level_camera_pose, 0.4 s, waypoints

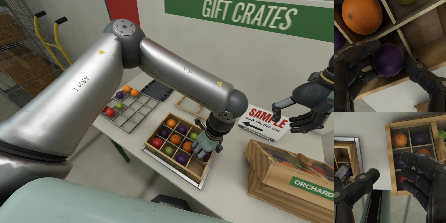R 379 333 237, 0 100 -1, 89 0 -45, 30, tips 0 -24 144, 23 23 146, 0 23 146, -23 23 146. L 159 538 223, -1 100 -1, 92 1 39, 41, tips 0 27 145, 23 -21 146, 0 -31 147, -23 -23 146. Base. Camera 609, 0 77 64, 100 0 0
R595583309500600499589500455030t500500500i500500500m500500500r500500500 L540634306499600499592501539041t500500500i500500500m500500500r500500500 B500500500

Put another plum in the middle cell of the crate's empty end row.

L539635306499600500592501539026t500496499m500507499r500501500
